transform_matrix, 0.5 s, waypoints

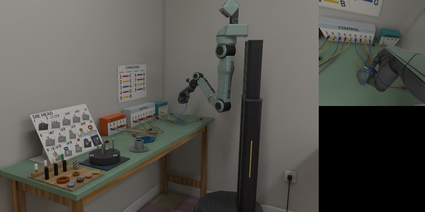R 404 -190 176, 10 36 -93, 70 -69 -19, 0, tips 22 42 128, 26 68 130, 8 54 76, -13 51 68. Base. Camera 202 2208 586, 16 -97 -18, -99 -16 0
matrix: 0.710 0.697 0.103 0.404 0.625 -0.691 0.364 -0.190 0.324 -0.194 -0.926 0.176; gripper: 0.000; thumb: 0.022 0.042 0.128; index: 0.026 0.068 0.130; middle: 0.008 0.054 0.076; ring: -0.013 0.051 0.068
base: 0.000 0.000 0.000

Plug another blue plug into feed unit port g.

matrix: 0.899 0.390 0.197 0.406 0.311 -0.888 0.340 -0.282 0.307 -0.244 -0.920 0.171; thumb: 0.024 0.050 0.124; index: 0.026 0.060 0.126; ring: -0.014 0.052 0.068
